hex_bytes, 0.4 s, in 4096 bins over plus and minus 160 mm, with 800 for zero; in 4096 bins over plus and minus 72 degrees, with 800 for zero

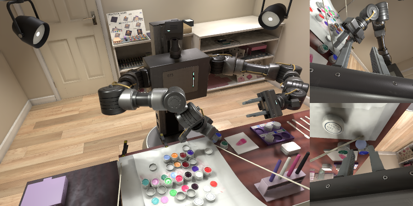R 196 585 576, 54 80 27, -56 9 82, 31. L 334 472 599, -97 0 -23, -17 -71 69, 41. Base. Camera 623, -5 57 82, 100 8 0

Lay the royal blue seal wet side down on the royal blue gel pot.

8067FE813800800800B85800800800800800800A00800800800
